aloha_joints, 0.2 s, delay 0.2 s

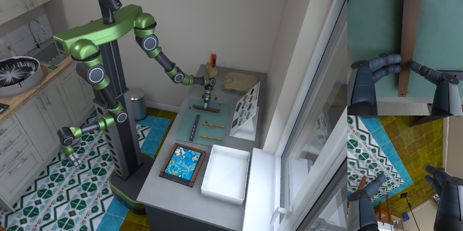R joints 100 -20 125 -20 -95 -100, 44 -494 197, 32 -13 -94, 95 0 32, 84, tips 0 -51 146, 12 50 147, -12 50 147. L joints 63 26 42 28 -97 42, 331 601 33, 0 0 -100, 32 -95 0, 14, tips 0 16 129, 12 -16 131, -12 -16 131. Torso joints 799. Base. Camera 1147 -840 1443, -47 57 -67, 79 61 -3
[1.102, 0.453, 0.733, 0.487, -1.701, 0.732, 0.11, 0.000, 0.016, 0.129, 0.012, -0.016, 0.131, -0.012, -0.016, 0.131, 1.739, -0.345, 2.181, -0.351, -1.659, -1.742, 0.67, 0.000, -0.051, 0.146, 0.012, 0.050, 0.147, -0.012, 0.050, 0.147, 0.799, 0.000, 0.000, 0.000]

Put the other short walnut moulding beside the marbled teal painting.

[1.102, 0.394, 0.924, 0.499, -1.815, 0.795, 0.00, 0.000, 0.010, 0.126, 0.012, -0.011, 0.129, -0.012, -0.011, 0.129, 1.739, -0.344, 2.180, -0.351, -1.659, -1.742, 0.67, 0.000, -0.051, 0.146, 0.012, 0.051, 0.147, -0.012, 0.050, 0.147, 0.799, 0.000, 0.000, 0.000]
